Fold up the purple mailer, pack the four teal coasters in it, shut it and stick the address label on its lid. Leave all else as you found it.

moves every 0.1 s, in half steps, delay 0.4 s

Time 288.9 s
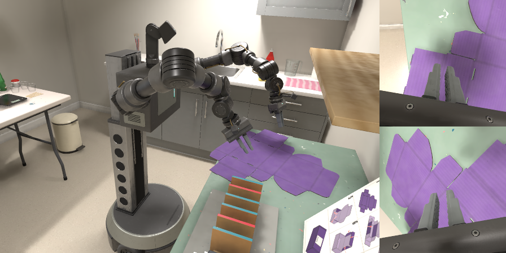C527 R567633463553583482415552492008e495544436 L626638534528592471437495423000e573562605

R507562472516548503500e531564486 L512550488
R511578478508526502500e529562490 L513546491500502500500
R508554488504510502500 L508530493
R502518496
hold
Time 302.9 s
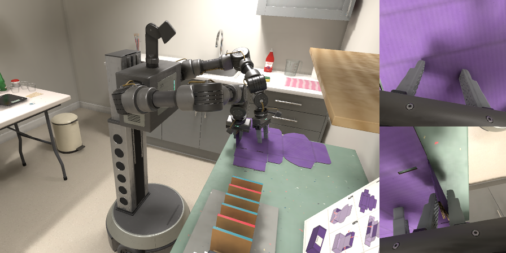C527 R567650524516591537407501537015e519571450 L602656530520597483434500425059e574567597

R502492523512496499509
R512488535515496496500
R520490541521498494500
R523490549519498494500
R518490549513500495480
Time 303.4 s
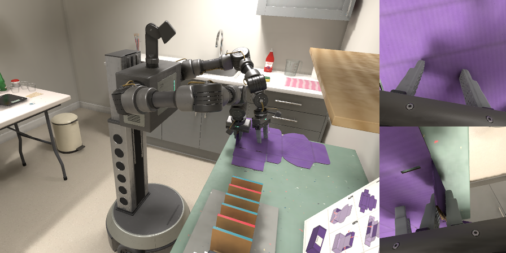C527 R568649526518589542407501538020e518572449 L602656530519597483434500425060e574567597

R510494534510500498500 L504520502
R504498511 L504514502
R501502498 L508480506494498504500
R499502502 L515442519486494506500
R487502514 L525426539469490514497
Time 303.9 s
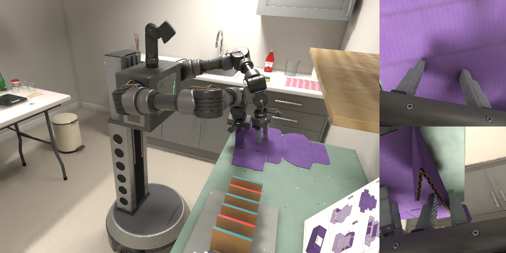C527 R571646537521582553407500537019e520577450 L602656530519597483434500425060e574567597

R475502528 L533436556455486520500
R463502544e507494517 L542448565446482525500
R452502557 L547452568442480527500
R442502563 L547450568442480527500
R440502564 L545450567443482525497
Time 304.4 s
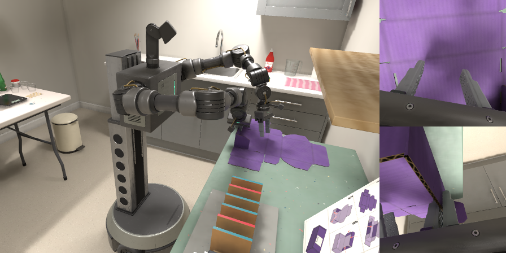C527 R570646539522581555407500537003e521577451 L606644535514594468438483423057e575565619

R447502554 L545460567441482525500
R460502541 L546476569443482525500
R478502523 L547498572443480525500
R493502505499498502500 L545516571443480525497
L545534571443480525500
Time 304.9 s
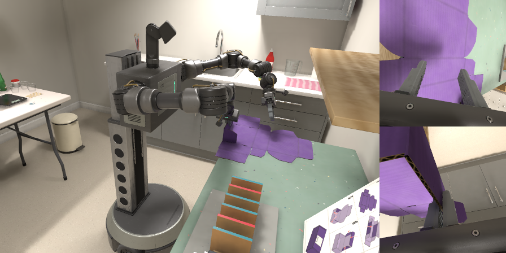C527 R556646555522581555407500537003e524576459 L618631553504567426462433437054e570582654

L543544570444482524500
L538560563450484520500
R500502500 L530574548461488516500
L515594523477492511500
L503604504
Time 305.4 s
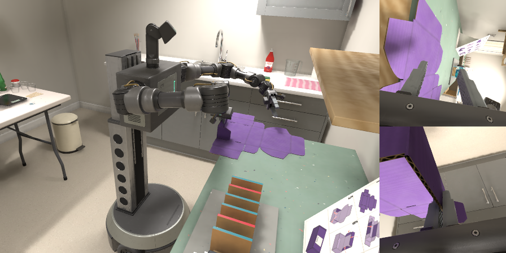C527 R552646559521581555407500536003e525576461 L630634573509522403489403477051e562608669

L496570494
L498526495
hold
L499500497
hold
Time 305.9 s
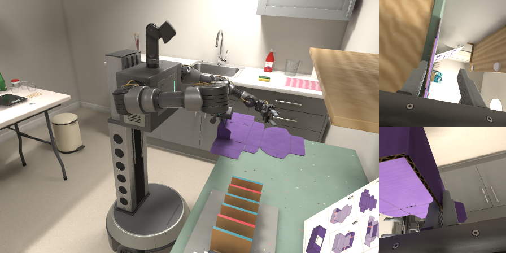C527 R552646559521581555407500536003e525576461 L635656582515500401500400500051e559628664

hold
hold
L498498499
hold
hold
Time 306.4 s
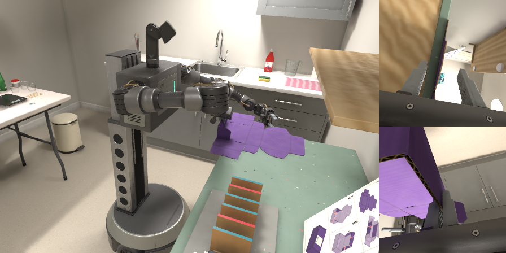C527 R552646559521581555407500536003e525576462 L635657581516500401500400500051e559628663

hold
R501500503 L484500470500516500500
R502500505 L468500438500532500500
R502502505e502492510 L464498424500538500500
R503502504 L465500427500540500489
L467500435500538500500
L471500441500534500479
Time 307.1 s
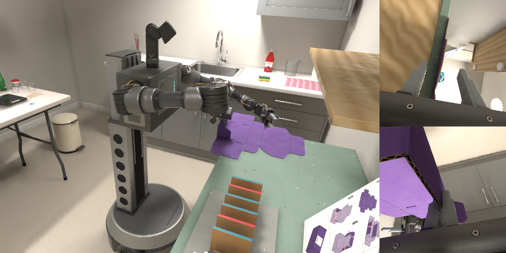C527 R552646559521581555407500536003e525576462 L633657579511500401500400500051e560628662

L478500458500524500500
L486500473500516500464
L495500488
L498498495500504500500
hold
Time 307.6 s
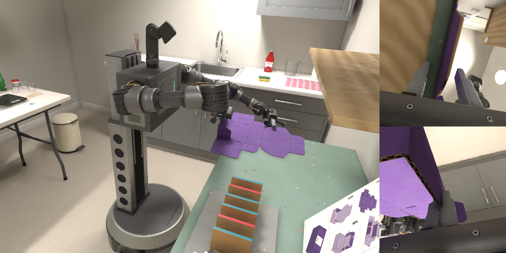C527 R552646560521581555407500536003e526575463 L624656560476500403500400500036e570627641

L500498500499500497500
L500488500496500489500
L498476499493500479500
L495466502488500470500
L492460503485500462500
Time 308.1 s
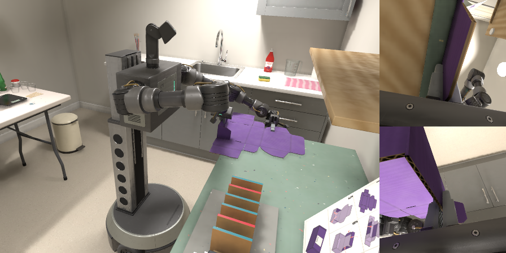C527 R552646560521581555407500536003e526575463 L622656556469500405500400500002e572627634

R500498496 L487452500483502458500
R502498492 L483448498482502455500
R503500486 L476448495480502450500
R504502482 L470452492480502450500
R505500476 L465454490480502450500
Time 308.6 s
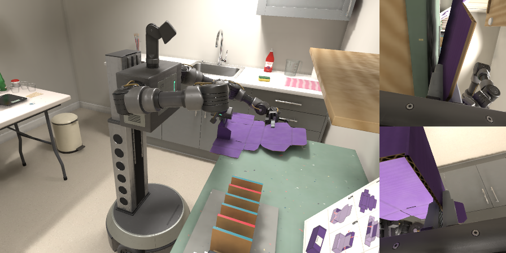C527 R552646560521581555407500536003e526575463 L622650557470499405478403508002e572624639

R506500474 L461456488480502450500
R506500474 L459460489481502448500
R506500474 L454466489481502448500e499464515
R506500474 L453474490482502451500
R507500477 L454478493483504454500
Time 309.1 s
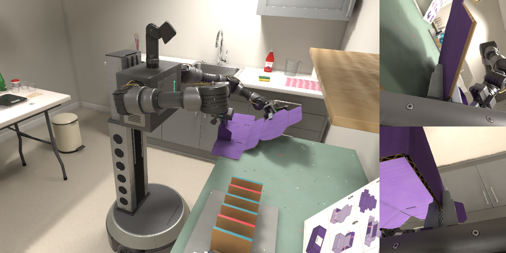C527 R553646556521581555407500536003e524576459 L616637555469497405437425523002e571617648

R505500480 L453484499484502456500
R504500487 L454490504485502459500
R504500491 L459494507487502463500
R504500493 L467498504491502469500
L479504501495502482500
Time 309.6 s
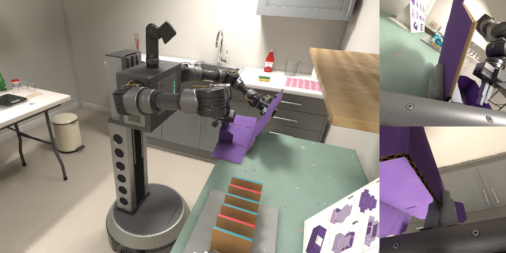C527 R554646549521581555407500536003e521576452 L604628553466495406410472534002e570606655

L490508497501502494500
L495510496505502498500
L496512494507500499500
hold
hold
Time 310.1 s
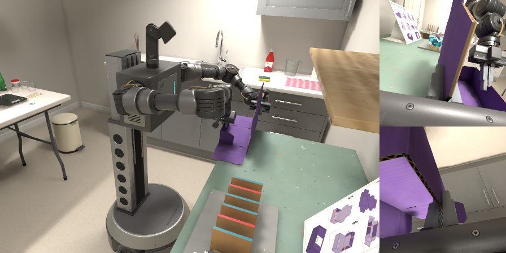C527 R554646547521581555407499536003e521576451 L597626554464494407407500536002e569603658

R500500500500500500500
hold
L498506495506500501500
hold
R500500500500500500521
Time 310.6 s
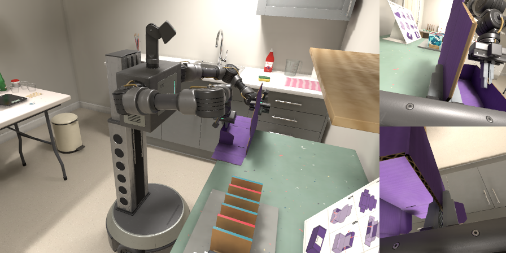C527 R554646547521581555407499536003e521576451 L596627554464495407407501536002e569602657

hold
hold
hold
R501498498500500500504
R491474473501498498500 L500506500
R479444438499498497500
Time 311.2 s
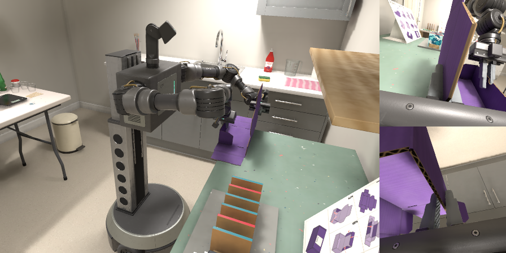C527 R554646547521581555407499537018e521576451 L596627554464496407407501536002e569602657

R475438419495494493500
R481450417487486489491
R491472420477474480500e453452464
R499492421468464471483e460454476
R503502421463458466500e466464479
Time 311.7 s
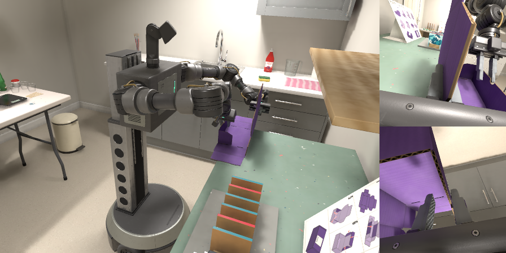C527 R551638538522581554407501535028e513570441 L596627553464496407407500536002e569602657

R505502418461458465496e467472477
R507504419464458464500e465478476
R509506422464458464495
R518508427467458464500
R525512430468458464500
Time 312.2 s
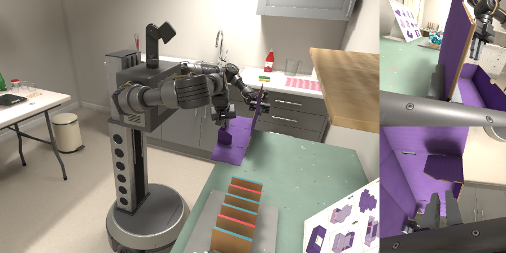C527 R550633517529587540405530503004e502560433 L596627553464496407407500536002e569601657

R536520431468456464500
R544524433471454464500
R547526436471452464500
R546526438471452464500
R553528446476456468500e472550466
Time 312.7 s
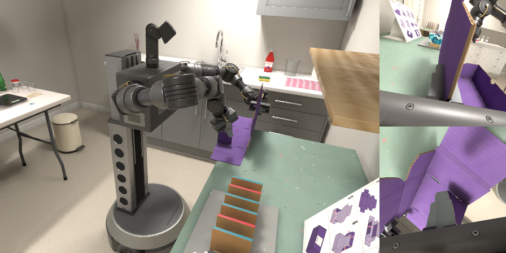C527 R555635496545585528428553455000e493562424 L596627553464497407407500536002e569601657

R563530453480464472500e487544480
R576532477486478482500
R588536503494490490500
R568528542
R529518577 L501504503
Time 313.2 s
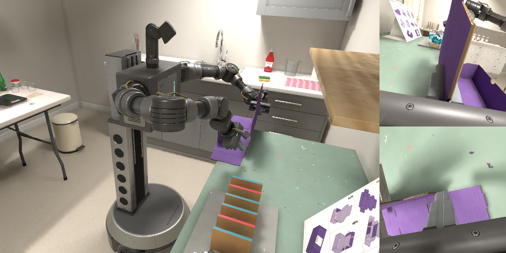C527 R568643480558575530473553420000e487576415 L596628553464497407407500536002e569601657

R482506578
R441502560e507490508
R430498548498502499500e502480505
R435498551494502499500e515478519
R457498561490502497500e539472544
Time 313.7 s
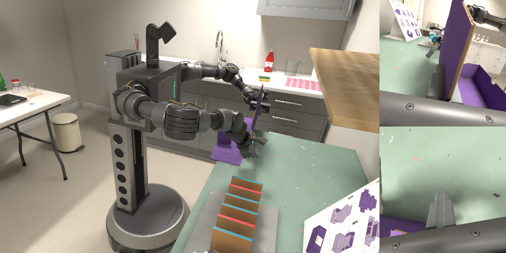C527 R583650486561573531482551416000e498581422 L596628553464497407407500536002e569601657

R478498567488504497500 L502504501
R502496568488506497500
R519496565488506497500
R534496557487504494500
R544494551488504492500
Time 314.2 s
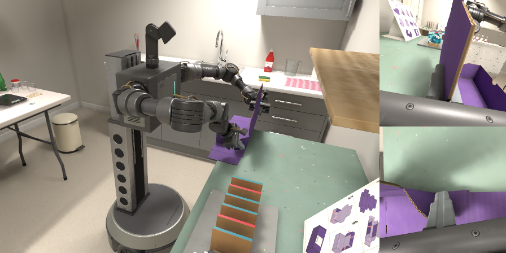C527 R568650503563573526481547414000e507574431 L596628553464497407407500536002e570601657

R547494532492504494500
R542496514495504493500e518498536
R526498502496502494500e507496517
R513500497
hold
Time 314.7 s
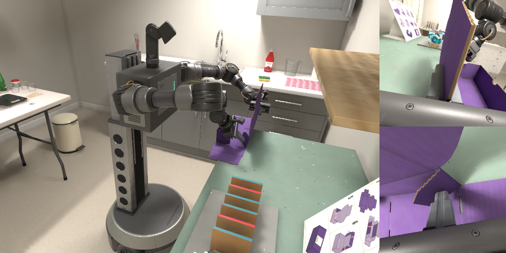C527 R573649517567572516480539410000e518570450 L596628554464497407407500536002e569601657

R503502495
R480498481505498504500
R451494463512496512500
R431492450516494517500
R424492447516492517500
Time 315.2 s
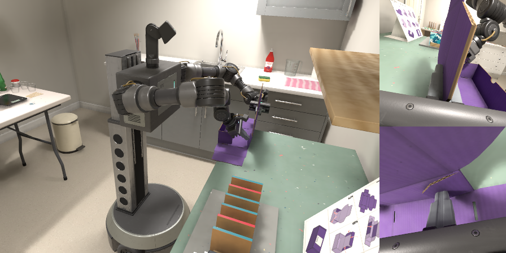C527 R579648519570570513480537409000e521569455 L596628554465497406406500535003e569601658

R417496446515492519500
R410504442517494520500e414506407
R407508441517496520500e406512409
R405508440515496519500
R403508439517496520500
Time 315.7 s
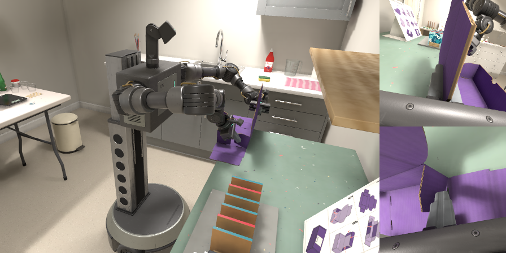C527 R564646508560576524479544413000e510569438 L596628553464497407407500536002e569601657

R405510440517496520500
R418524444514496518500
R435540450511496514500
R463562462506498510500e446546474
R489582472e478552485
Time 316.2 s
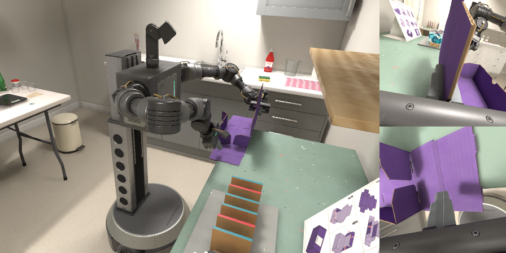C527 R537648490544581539473554420000e478575410 L596628553464497407407500536002e569601657

R517568502e523544503
R535538528e557524519
R532516531500500500500e551504518
Re519500507
hold
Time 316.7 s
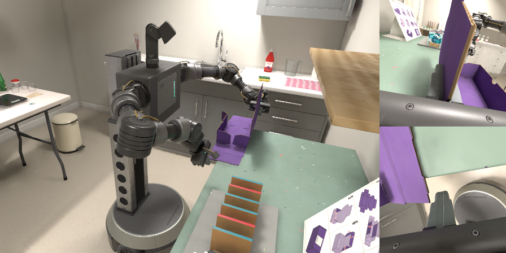C527 R528663481537582544470556423000e466586403 L596628553464497407407500536002e569601657

hold
hold
hold
R501498503
R501498503
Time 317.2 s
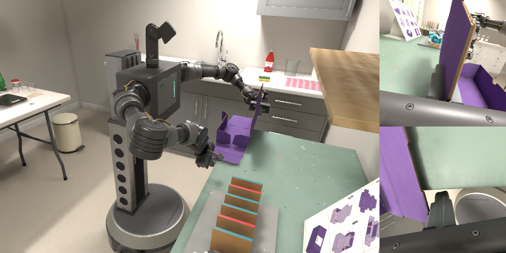C527 R533666486538581544470556423000e474589406 L596628553464498407407500536002e569601657

hold
hold
R497472514 L496502503
R497446525 L491504505
R510434529 L486504506
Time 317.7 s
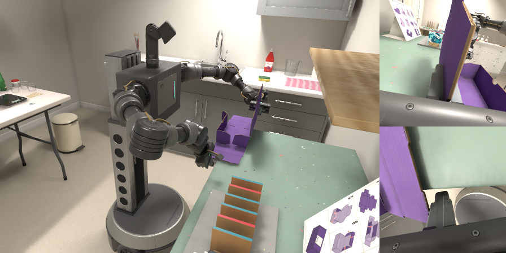C527 R533666486538581544470556423000e474589406 L596628553464497407407500536002e569601657

R529436528 L486504506
R547436527499502497500
R557438528498504495525e544442537
R562444528495502497500e549440542
R558452526490502502540
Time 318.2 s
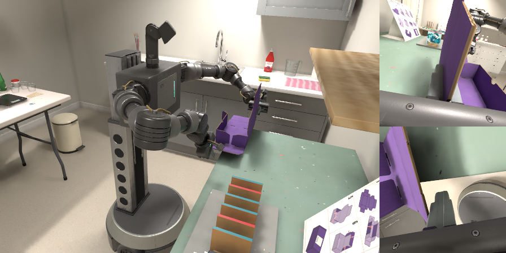C527 R534655491538581544470556423000e477582408 L594627554464497407407501536002e569600659

R553456528482504500538
R547460532473506496534
R542462541465508494500
R537466547464508496511
R539476553464506496500
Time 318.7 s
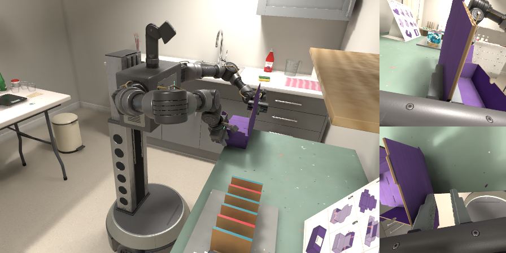C527 R549640498540583539469552420033e489568418 L593627555465497407406501535002e568600659

R540490555463506498507
R540512551467504499500e556470641
R537530543470502501500
R526542528473500505500
R515548514474500507492
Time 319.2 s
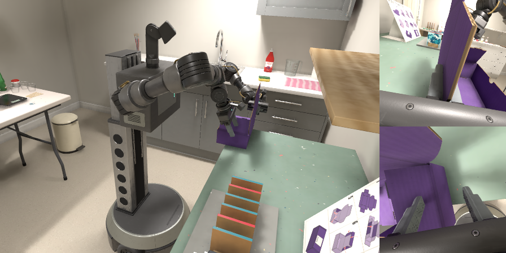C527 R559632510545589509466526410071e506548447 L593627555464497407407501536002e568600660

R505554503481500506500
R499556497488500505476
R496548489
R493538483498500504467
R491526482504500502500
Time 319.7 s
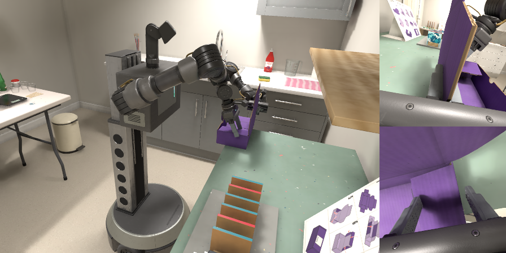C527 R566642518541590484464499407072e520549481 L593627555465497407407501535002e569600659

R493518483507500499500
R497514487505500498473
hold
R498508490
hold
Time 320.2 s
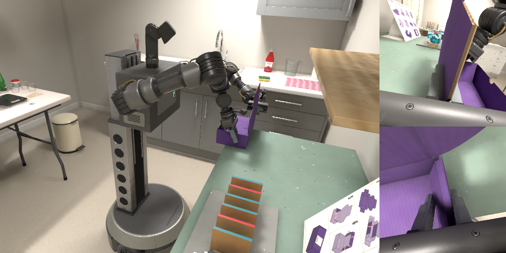C527 R565650515540590485465500406027e522554477 L593627555464497407407501536003e568600659

R499506493
hold
hold
hold
hold
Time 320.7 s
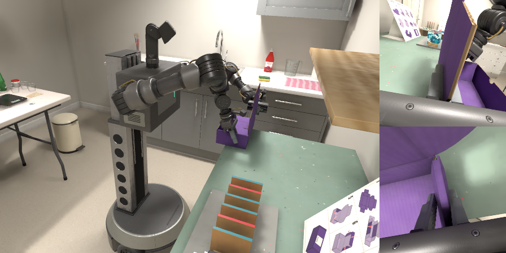C527 R564650514541590487465502406021e522554475 L593627555464497407407501536002e568600660

hold
hold
hold
hold
hold
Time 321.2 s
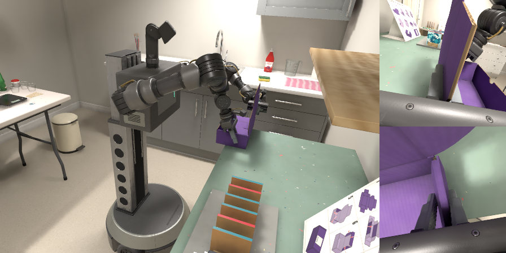C527 R564650514541590487465502406020e521554475 L593627555464497407407501536002e568600659

hold
hold
hold
L498504499
hold
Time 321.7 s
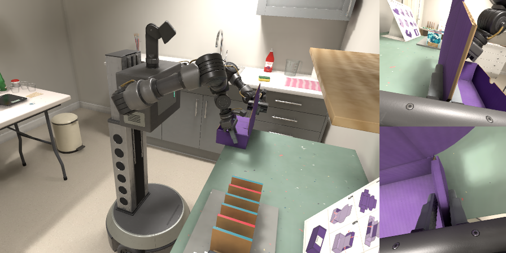C527 R564650514541590487465502407020e521554475 L593627555464497407407501536002e568600659

hold
hold
hold
hold
hold
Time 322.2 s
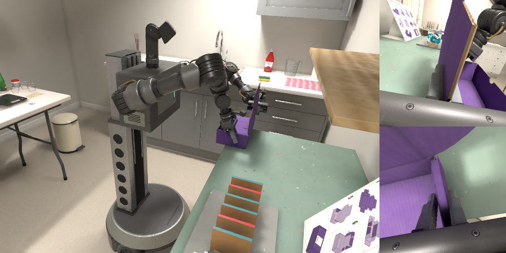C527 R564650514541590487465502407019e521554475 L593627555464497407407501536002e568600660

hold
hold
hold
hold
hold
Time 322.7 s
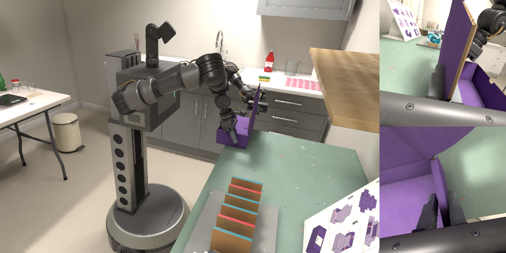C527 R564650514541590486464502407018e521554475 L593628555464497407407501536002e568600660

hold
R504516502502500501497
R504528502
R504538502e511520510
R504544502502500501504e513524511
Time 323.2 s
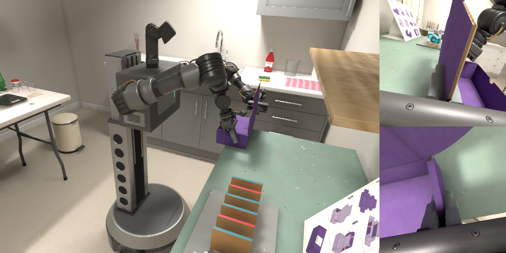C527 R564650513540590484464500407009e522553476 L593628555464497407407501535002e568600660

R504538502502500501506e511524501
hold
R504520502501500498504
hold
hold
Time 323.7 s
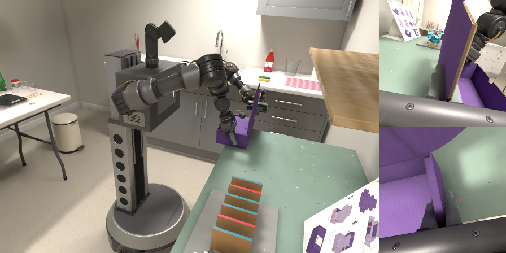C527 R564654513539591485464500407010e523556476 L593627555464497407407501536002e568600660

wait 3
R503508499501500498490 L502502496
R501500498500500500500 L501500498500500500523
L501498498
L502496501
L505496513
R501500498 L513498529
R514500494 L534500548
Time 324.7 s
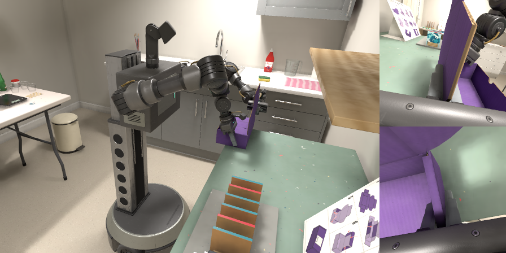C527 R564654513538591485464500407009e523556476 L593628555464497407407500536005e568600660

R526500488 L555500560
R537500483500502500500 L573502560502500501500
R544500479 L578504550505496504496
R538500481 L572510531512486512500
R528500485 L560514514521476521491
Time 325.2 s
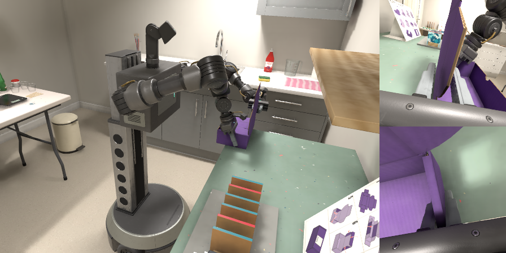C527 R565654513538591485464500407009e523556475 L597627561464497407407501536025e567601662

R514504494 L546514507527468527500
R504508497 L535518506530464530495
L530522508532462531500
L530526508533462532497
L528528507533462532500
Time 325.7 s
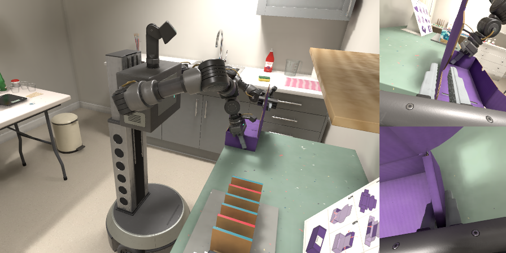C527 R575654508538591485464500407009e523559473 L617629573476505403404486523016e567602663

L525528503534462530500e488462516
L521528502536462531500
R500508500498502499500 L519530498535462533493e500470496
L511534487533462532500e509474482
L503538477533462532500
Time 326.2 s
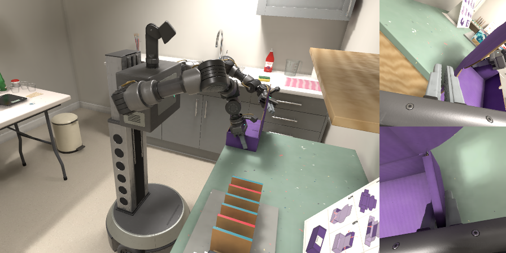C527 R575654508538591485464500407009e523559473 L624635574503527404410459486007e563590668

L489544459533462532500
L480546450532466529500
L485530463522478520500
L495510487
hold
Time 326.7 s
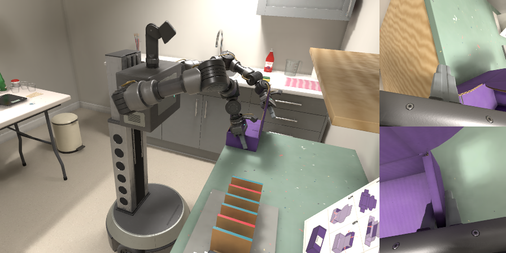C527 R575654508538591485464499407009e523559473 L627644571522562425442446439000e566581662

hold
L467500508
L435500515500498500500
L423500520501498498500e473494545
L426500515501498498500
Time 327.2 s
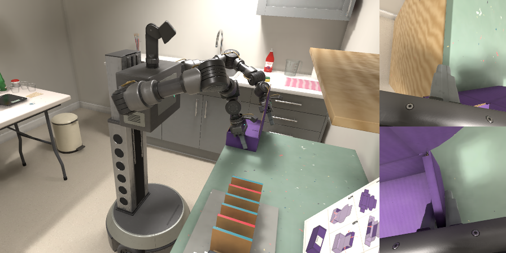C527 R575654508538591485464499407009e523559473 L624650566524573436457449426000e569579656

L431500500503498495500
L436498484506496492500
L449498468507496490500
L461498452504496491500
L474498445504496491500
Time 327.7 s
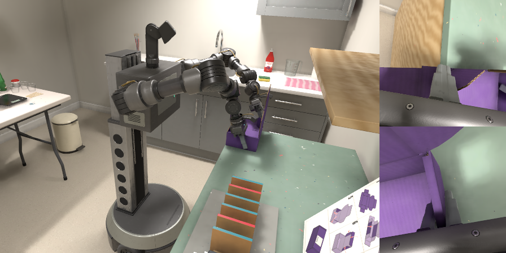C527 R575654508538591485464499407009e523559473 L609649569526573437458450425000e564578665

L486496442504496491500e529476432
L499496444503496490500e525476430
L509496446501496489500
L516498459501498489500
L520498472500498491500
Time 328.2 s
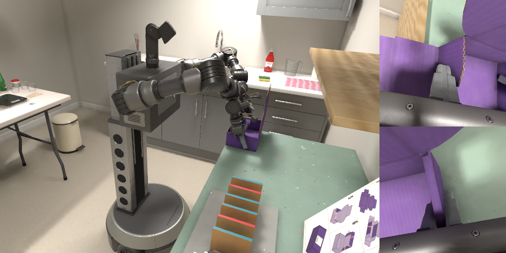C527 R575654508538591485464499407009e523559473 L597649560535573442457457421000e567575659

L516498486
hold
hold
L499500506501502503500
L491492536502506519500
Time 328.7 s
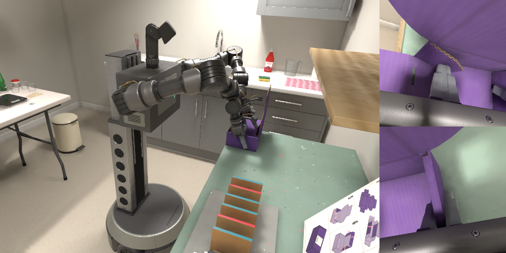C527 R575654508538591485463499407009e523559473 L599648548544570444455463419000e572572644

L484480568505510536500
L476472580507506546500
L472470575507500550500
L462468559507488555500e473472533
L457466548509476558500e480468517
